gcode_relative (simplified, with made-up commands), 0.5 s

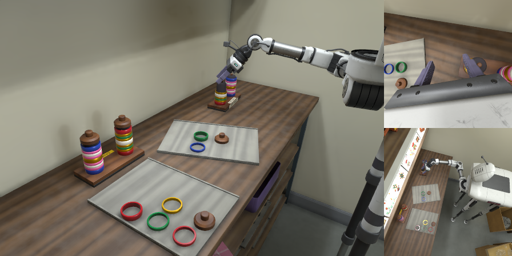R 823 -189 178, 57 29 -77, 45 -89 -1, 69. Base. Camera 241 943 588, 48 -74 -47, -83 -55 3

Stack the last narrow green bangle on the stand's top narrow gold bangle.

G91 G1 X-35.2 Y113.8 Z-16.0 A0.2 B-0.1 C4.0 S69.1
